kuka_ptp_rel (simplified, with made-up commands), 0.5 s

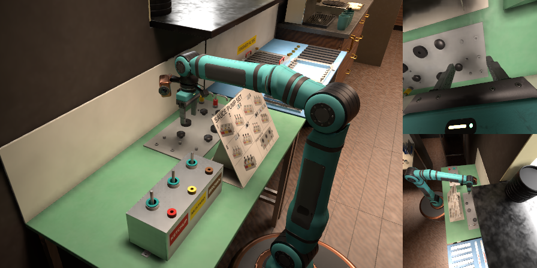R joints 12 -4 102 0 82 -13, 600 -113 983, 0 1 -100, -1 100 1, 72. Base. Camera -27 892 1666, 41 -73 -54, -86 -51 3

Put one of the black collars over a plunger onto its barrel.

PTP_REL {A1 6.26, A2 8.49, A3 -5.14, A4 0.03, A5 -3.39, A6 -6.26}
